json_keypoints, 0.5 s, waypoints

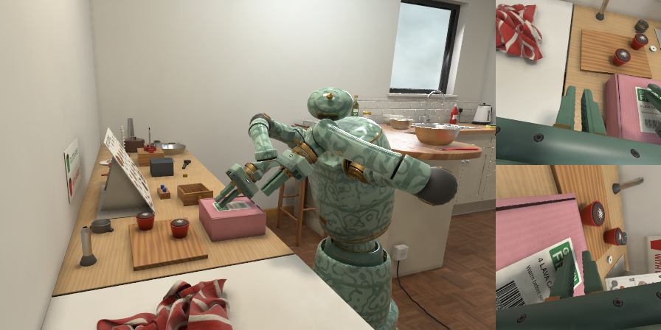R 645 180 94, 77 14 -62, 62 4 78, 13. L 559 377 191, 74 0 -67, 0 -100 0, 10. Base. Camera 831 1141 448, -27 -94 -23, -96 27 3
{"right": {"points": [552.0, 164.1, 168.4, 634.6, 179.7, 81.3, 655.0, 181.1, 107.0]}, "left": {"points": [470.7, 377.7, 272.0, 559.4, 362.3, 191.3, 559.4, 392.3, 191.1]}, "base": [0.0, 0.0, 0.000]}

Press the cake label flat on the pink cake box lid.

{"right": {"points": [546.9, 162.7, 188.9, 628.5, 178.5, 100.4, 651.3, 180.1, 129.4]}, "left": {"points": [469.8, 377.4, 272.6, 558.6, 361.9, 192.0, 558.7, 391.9, 191.9]}}
